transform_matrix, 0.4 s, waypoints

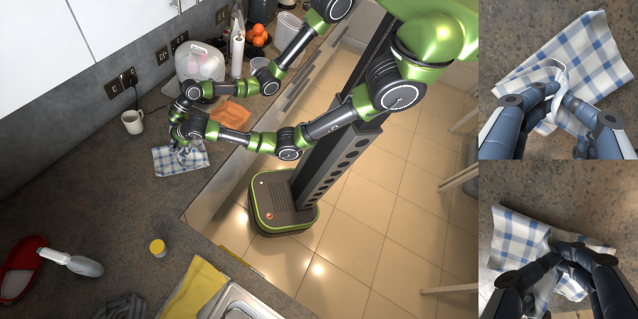R 688 -77 1001, 9 5 -99, -82 -56 -11, 0, tips 0 -5 144, 12 5 146, -12 2 146. L 682 21 1002, 10 -5 -99, 83 -55 11, 0, tips 0 8 145, 12 -6 147, -12 -4 147. Base. Camera 605 648 1903, -16 -52 -84, -98 17 9
right matrix: 0.558 -0.825 0.092 0.688 -0.830 -0.556 0.052 -0.077 0.008 -0.105 -0.994 1.001; gripper: 0.000; thumb: 0.000 -0.005 0.144; index: 0.012 0.005 0.146; middle: -0.012 0.002 0.146
left matrix: 0.547 0.832 0.097 0.682 0.837 -0.545 -0.046 0.021 0.015 0.106 -0.994 1.002; gripper: 0.000; thumb: 0.000 0.008 0.145; index: 0.012 -0.006 0.147; middle: -0.012 -0.004 0.147
base: 0.000 0.000 0.000

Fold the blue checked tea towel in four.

right matrix: 0.595 -0.796 0.107 0.717 -0.803 -0.592 0.067 -0.059 0.010 -0.126 -0.992 1.005; thumb: 0.000 0.021 0.128; index: 0.012 -0.017 0.134; middle: -0.012 -0.019 0.133
left matrix: 0.513 0.849 0.126 0.704 0.858 -0.512 -0.043 0.037 0.028 0.131 -0.991 1.006; thumb: 0.000 -0.021 0.127; index: 0.012 0.018 0.133; middle: -0.012 0.021 0.133
